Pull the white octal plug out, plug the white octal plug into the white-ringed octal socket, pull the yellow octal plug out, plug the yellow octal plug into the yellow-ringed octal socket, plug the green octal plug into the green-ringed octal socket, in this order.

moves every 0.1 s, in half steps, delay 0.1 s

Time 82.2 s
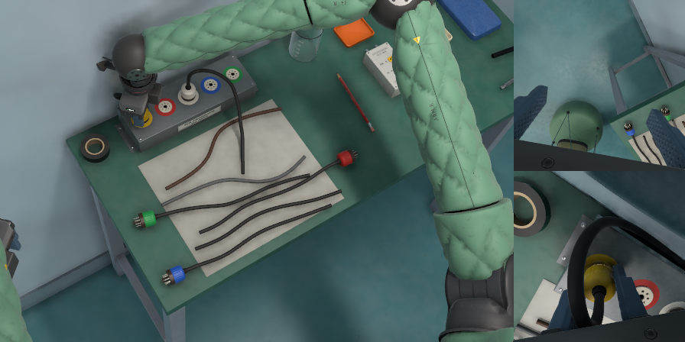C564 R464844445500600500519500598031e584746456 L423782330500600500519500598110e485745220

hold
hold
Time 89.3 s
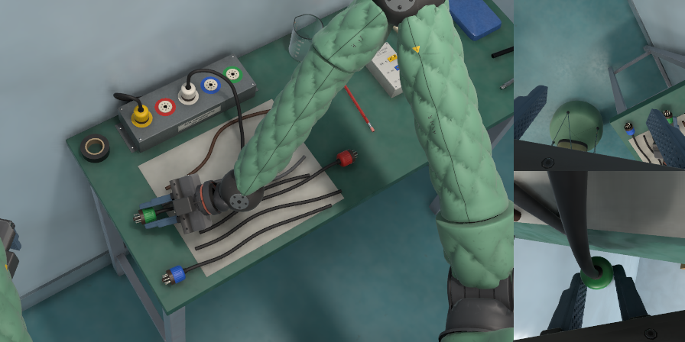C564 R470848390412546488533540415030e582720438 L424782330500600500519500598110e485745220

R530418560513478472500
R539426579516472465500e607468507
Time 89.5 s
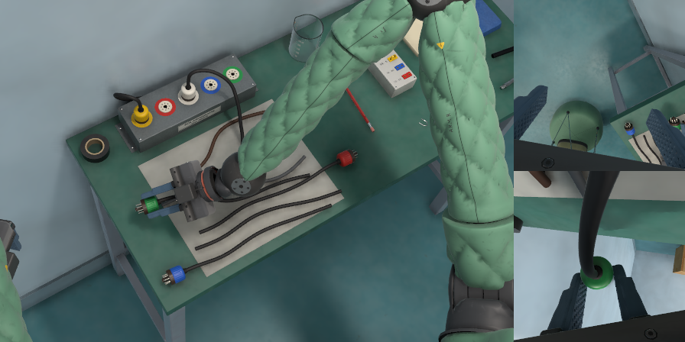C564 R472839393416552484540541418030e592713437 L424781330500600500519500598110e485745220

R543440587519470461500e597502530
R547454597521474455500e582528543
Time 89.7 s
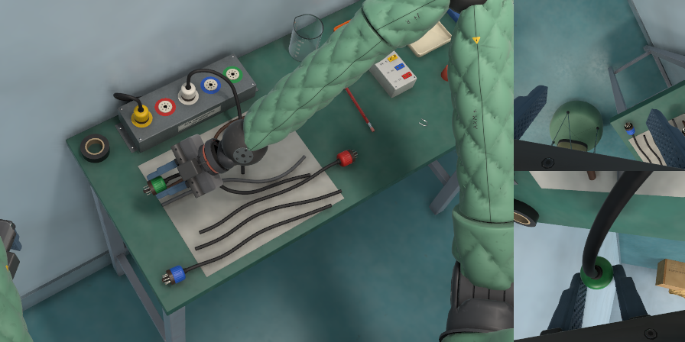C564 R476832401424562479553539425030e606708437 L424781330500600500519500598110e485745220

R556466606524484448500e563540546
R562478608526500442500e523522522
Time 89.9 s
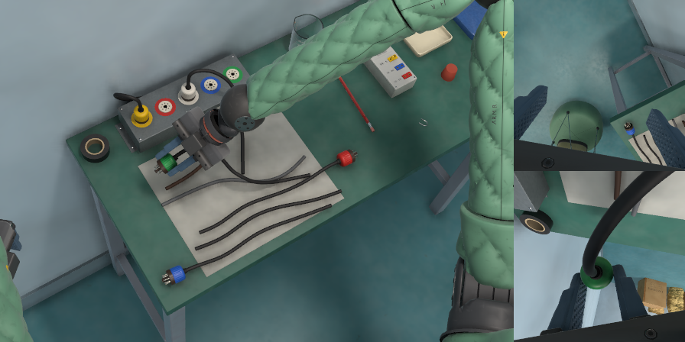C564 R481827411437574477566535434030e617710442 L424781330500600500519500598110e485745220

R565490610529516437500e486500499
R569498608530526435500e459496492
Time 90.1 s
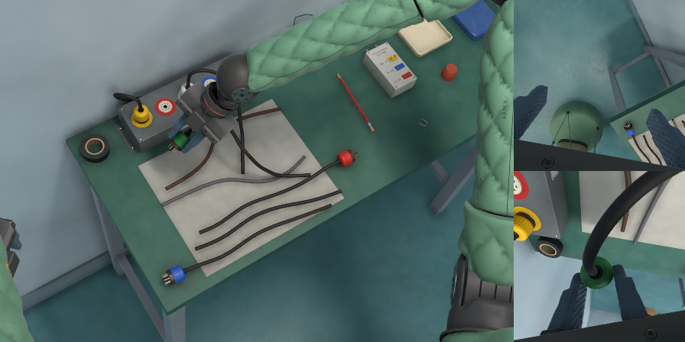C564 R487825423454587483573527437030e623713444 L424782331500600500519500598110e485745220

R572502608532532434500e446506500 L500498493
R575504610533534432500e430512500
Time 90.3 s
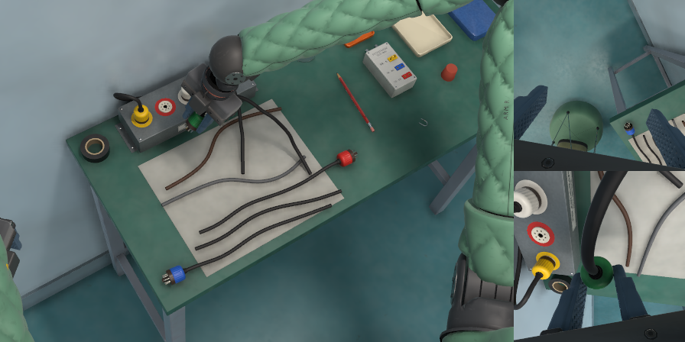C564 R494824435474596496572517433030e622712443 L424782330500600500519500598110e485745220

R574502609533534432500e422524507
R565504608531532438500e416532513 L503496500
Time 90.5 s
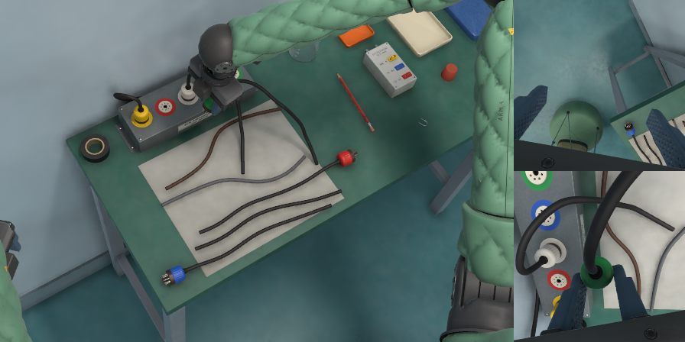C564 R502825447498600509566508426030e618713444 L424782330500600500519500598110e485746220

R550508604526528447500e412538515
R529516591521520461500e409532505 L504496498
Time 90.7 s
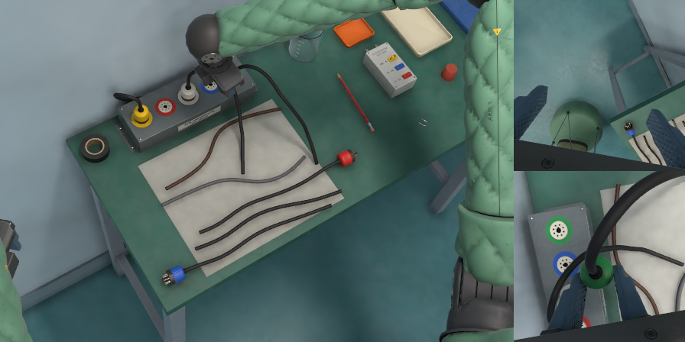C564 R509825458522596518558502419030e612715445 L424782330500600500519500598110e485746220

R510524574513512475500
R498524553508506486500
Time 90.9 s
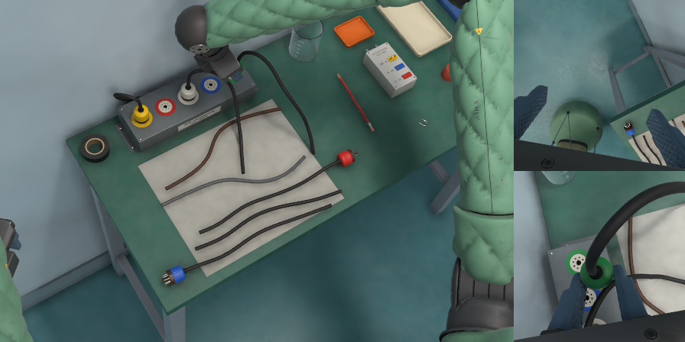C564 R513827469537590523552500414030e606718446 L424782331500600500519500598110e485745220

R493524530
R495518514
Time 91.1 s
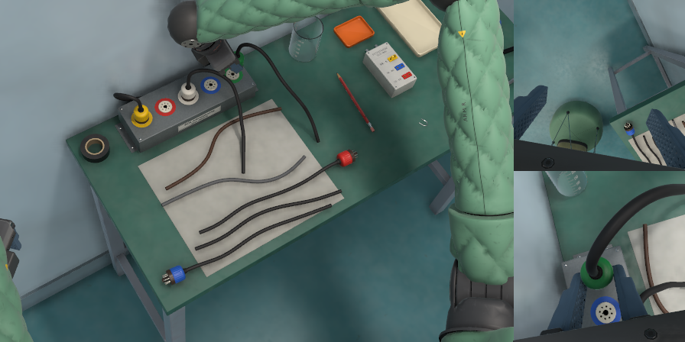C564 R512830475543587524549500413030e600720446 L424782330500600500519500598110e485745220

R499510504
R501502498 L502496497
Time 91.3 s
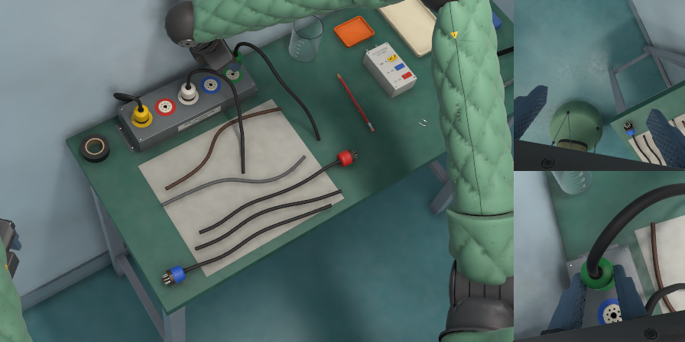C564 R511833477544587524549500413030e598721447 L424782330500600500519500598110e485745220

hold
hold
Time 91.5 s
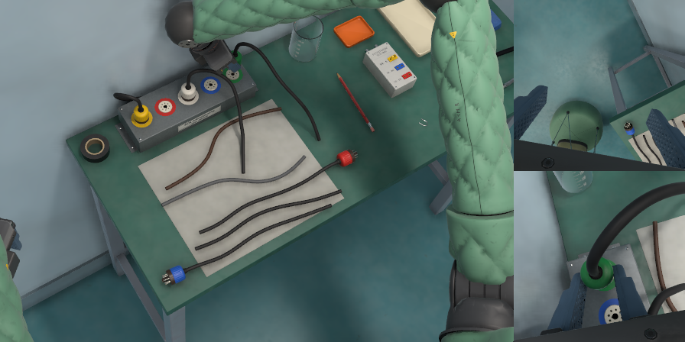C564 R511833477543587525549500413030e598722447 L424781330500600500519500598110e485745220

hold
R501502498 L502498497
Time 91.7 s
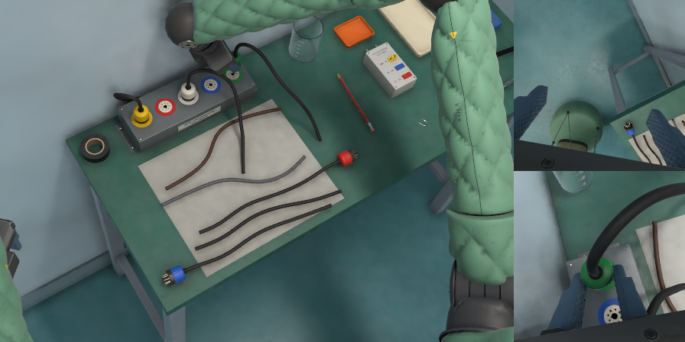C564 R511833477543587525549500413030e598722447 L424781330500600500519500598110e485745220

R501508498
R502514497501498498500
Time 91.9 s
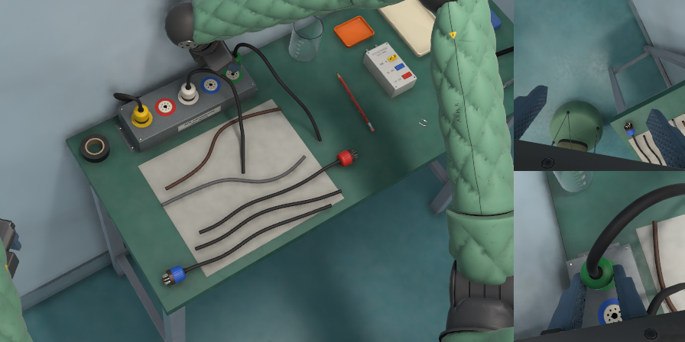C564 R511833477543587525549500413030e598722447 L424782330500600500519500598110e485745220

R502518497
R502518497
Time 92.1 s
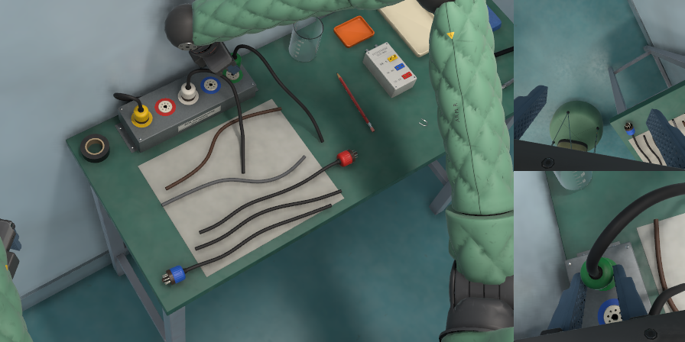C564 R511836477543587525550500413030e597723447 L424782330500600500519500598110e485745220

R501516498
R501512498
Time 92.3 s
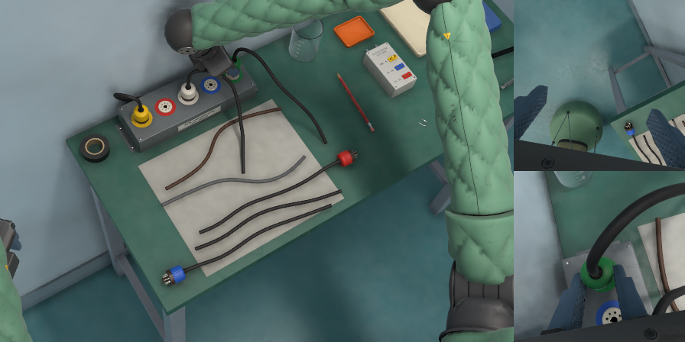C564 R511838477544586525550500413030e596724447 L424782330500600500519500598110e485745220

R502508497
R502506497
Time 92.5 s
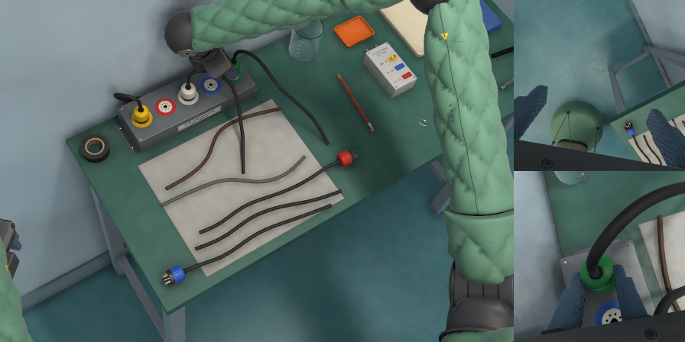C564 R511840477544586525550500413030e595724448 L424782330500600500519500598110e485745220

R501506498
hold
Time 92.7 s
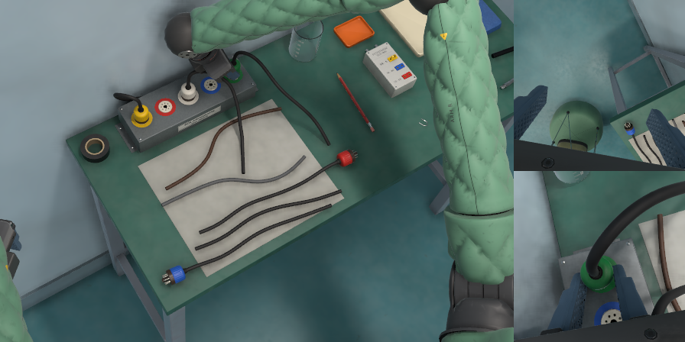C564 R511841477544586525550500413030e595725448 L424782330500600500519500598110e485745220

hold
hold
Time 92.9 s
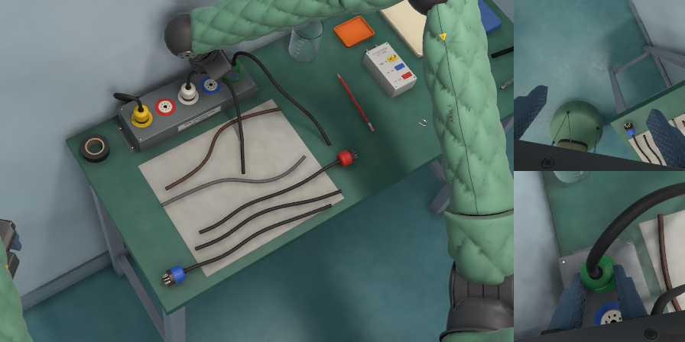C564 R511841477544586525550500413030e594725448 L424782330500600500519500598110e485745220

R501504498
R503510500
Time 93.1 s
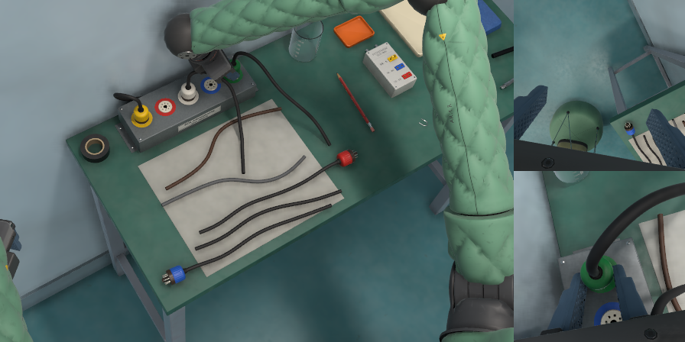C564 R511841477544586525550500413030e594725448 L424782330500600500519500598110e485745220

R503514500499500504500
R503516500
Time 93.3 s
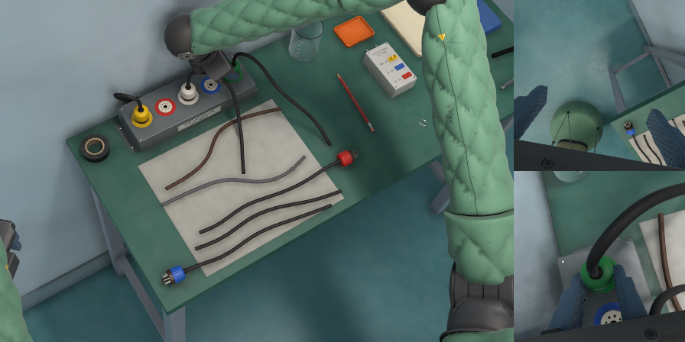C564 R511842477544586526550500413030e594725448 L424782330500600500519500598110e485745220

R503520500
R503524500
